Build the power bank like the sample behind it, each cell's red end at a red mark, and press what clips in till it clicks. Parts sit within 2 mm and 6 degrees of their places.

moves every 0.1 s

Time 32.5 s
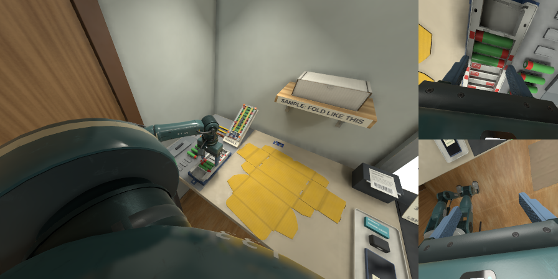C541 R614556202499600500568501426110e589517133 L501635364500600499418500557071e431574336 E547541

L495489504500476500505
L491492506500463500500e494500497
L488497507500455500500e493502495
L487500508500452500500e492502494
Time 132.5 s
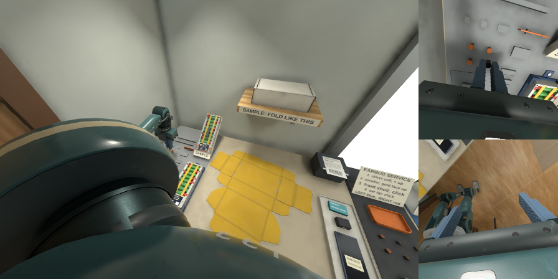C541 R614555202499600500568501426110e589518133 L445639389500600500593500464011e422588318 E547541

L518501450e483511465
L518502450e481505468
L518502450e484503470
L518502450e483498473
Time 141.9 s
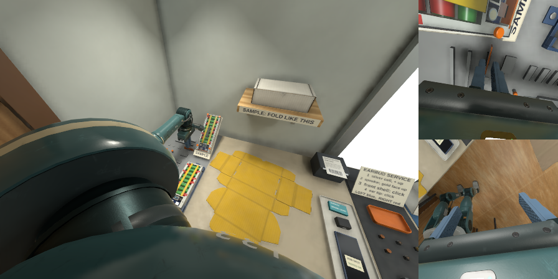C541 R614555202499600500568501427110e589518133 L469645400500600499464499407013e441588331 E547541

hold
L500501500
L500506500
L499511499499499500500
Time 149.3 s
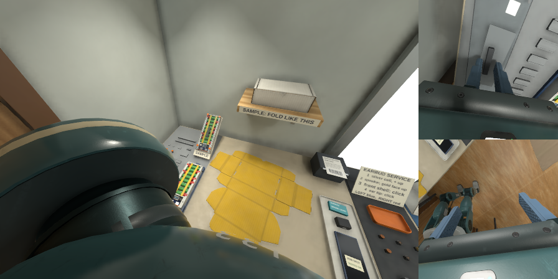C541 R614555202499600500568501427110e589518133 L420645357500600499596500472023e410593283 E547541

L500512500
L500510500
L500505500
hold
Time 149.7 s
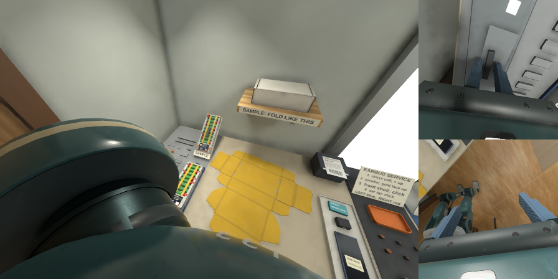C541 R614555202499600500568501426110e589518133 L420649356500600499596500472023e410594283 E547541

hold
L500500500500500500483
hold
hold
hold
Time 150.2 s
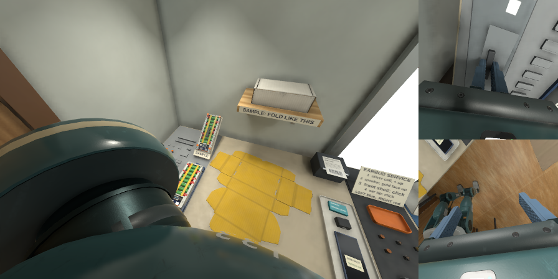C541 R614555202499600500568501426110e589518133 L420649356500600499596500472012e410594283 E547541

hold
hold
L500497500
L500493500
L506486498
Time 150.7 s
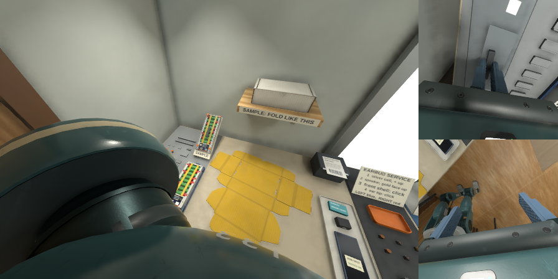C541 R614555202499600500568501427110e589518133 L420648356500600499596500472011e410594283 E547541

L519480494
L532481490500501500500e495494500
L541489487500502500500e495494501
L546496486e494493505
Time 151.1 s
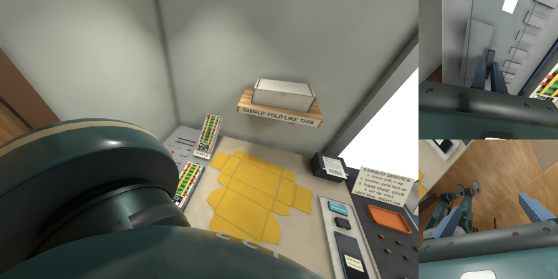C541 R614556202499600500568501426110e589518133 L432641353499600500595501470011e408592283 E547541

L547500486499502499500e499498507
L547500486499502499500e500498512
L548500486500502499500e501498515
L547500486500502500500e504501517
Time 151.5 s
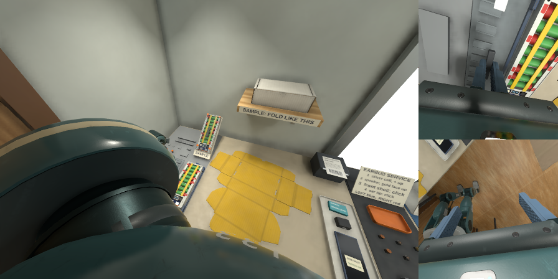C541 R614555202499600500568501427110e589518133 L451641347500600499595500468011e408591287 E547541

L547500486e505499523
L542501488500501500500e507500522
L535503490500501499500
L524503493500501499500
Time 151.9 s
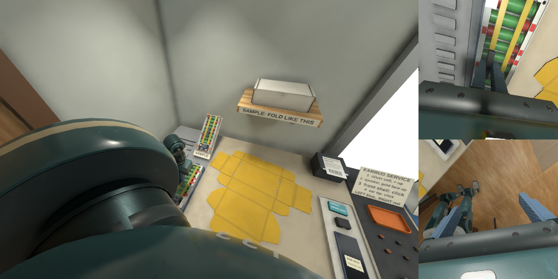C541 R614556202499600500568501426110e589518133 L469642342499600499594500466011e411592295 E547541

L511501497
hold
hold
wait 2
L499502500
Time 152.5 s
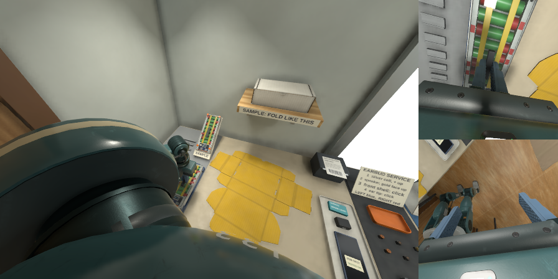C541 R614556202499600500568501427110e589518133 L472642341500600499594500465011e413593296 E547541

L499503500
L500504500
L500503500
L500504500
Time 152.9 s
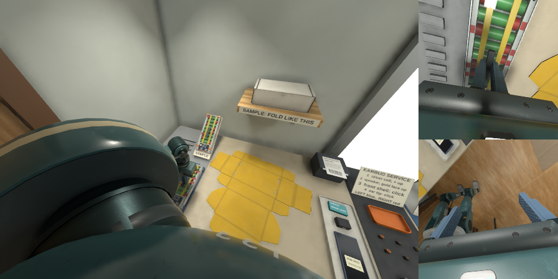C541 R614556202499600500568501427110e589518133 L472643341500600499594500465011e413593296 E547541

L500504500
L500504500
hold
hold
L500503500
L500502500500500500510
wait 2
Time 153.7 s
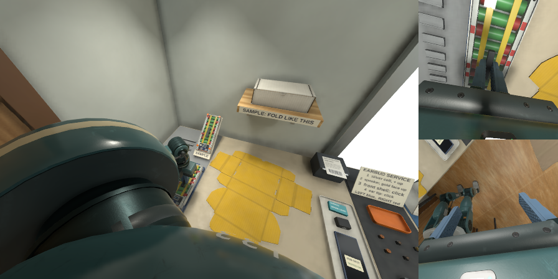C541 R614556202499600500568501427110e589518133 L472643341500600499594500465011e413593296 E547541

hold
hold
hold
L500499500
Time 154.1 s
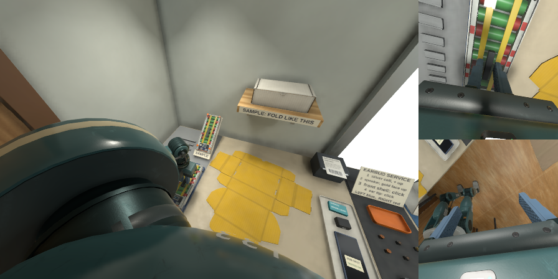C541 R614556202499600500568501427110e589518133 L472644341500600499594500465021e413593296 E547541

L500495500e497496504
L499490501e494491508
L493489510e491485513
L486490521
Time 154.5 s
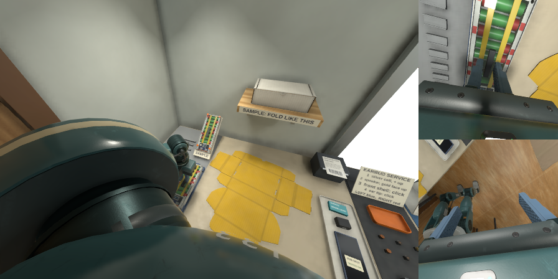C541 R614556202499600500568501427110e589518133 L471641343500600500594500465021e410590299 E547541

L481494530
L478498534
L476500536
L476500536
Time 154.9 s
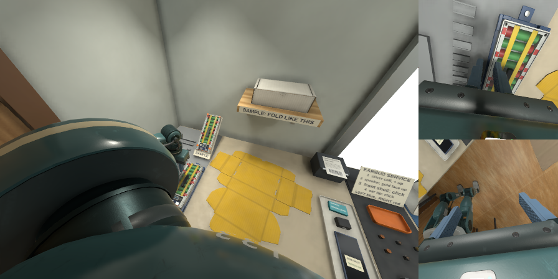C541 R614555202499600500568501426110e589518133 L462639356500600499594500466021e409585304 E547541

L476500536500501500500
L477499537
L477499537
L476500536501500500500
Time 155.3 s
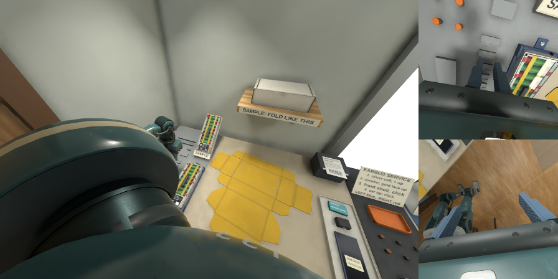C541 R614555202499600500568501426110e589518133 L452639371500600499594499465021e410581310 E547541

L476502535e506495515
L478506533e509496516
L484513524e509499513
L490518515
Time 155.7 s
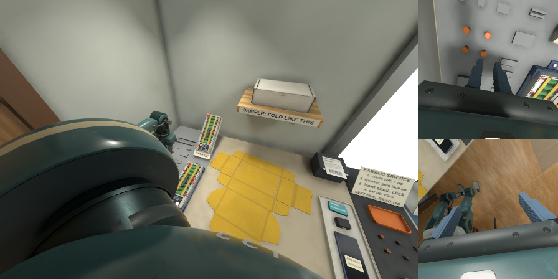C541 R614556202499600500568501426110e589518133 L443642385501600499594499465021e413580317 E547541

L496514506
hold
hold
hold
hold
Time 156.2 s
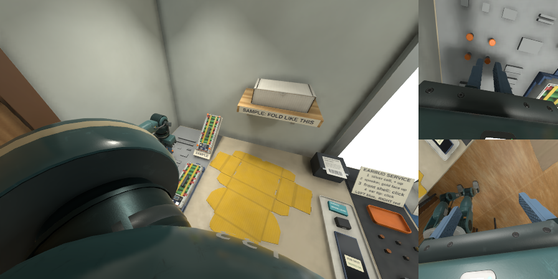C541 R614556202499600500568501427110e589518133 L442645386500600500593500465021e414580318 E547541

L500505500
L499510500
L499511500
L500509500
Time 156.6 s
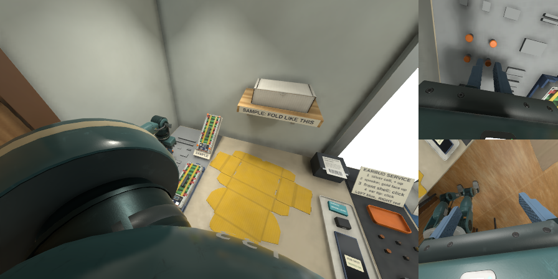C541 R614556202499600500568501427110e589518133 L442649386500600500593500465021e415581318 E547541

L500505500
hold
hold
L500500500500500500486
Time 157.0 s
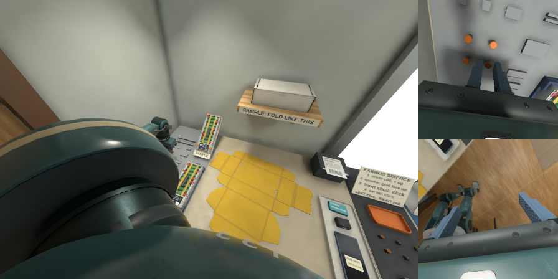C541 R614556202499600500568501426110e589518133 L442650386500600500594500465021e415582317 E547541

hold
hold
hold
L500499501
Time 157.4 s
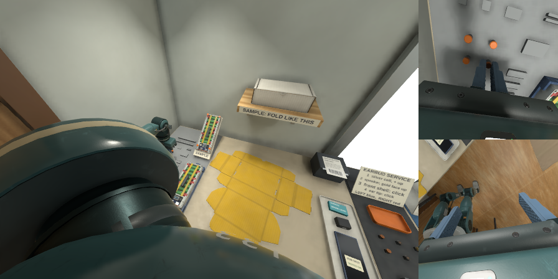C541 R614556202499600500568501426110e589518133 L442650386500600500594500465010e415582317 E547541

L500494500
L501487498
L506478486
L513473472
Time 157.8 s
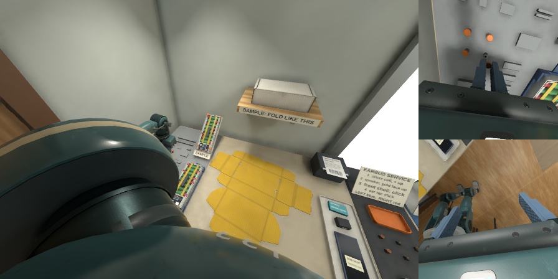C541 R614556202499600500568501426110e589518133 L443643382500600500594500465010e413580316 E547541

L518478459e485503476
L521486451e489509472
L523494448
L524498446
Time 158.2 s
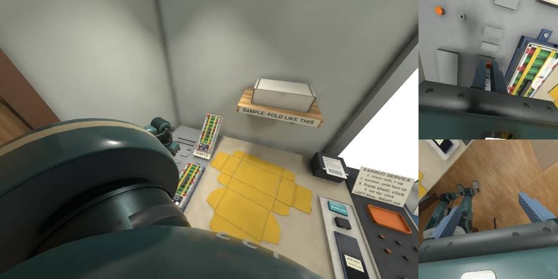C541 R614555202499600500568501426110e589518133 L452637363500600500594500465010e407582305 E547541

L524501445
L523502446
L523501447
L524501446
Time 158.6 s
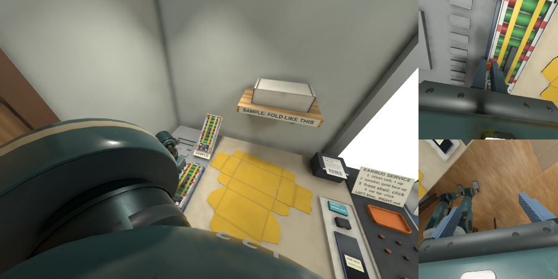C541 R614555202499600500568501426110e589518133 L462637340500600500594500465010e405585294 E547541

L524501446
L523502448e503510479
L519505456
L515508467
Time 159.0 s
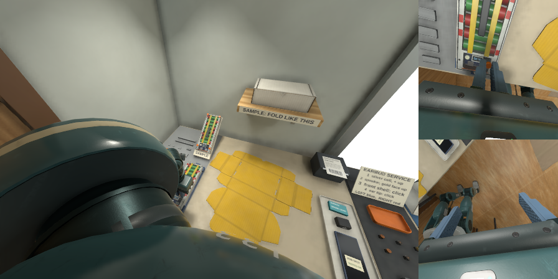C541 R614555202499600500568501427110e589518133 L471639320500600500594500465010e405588285 E547541

L508506482
L503502494
hold
hold
L500502501
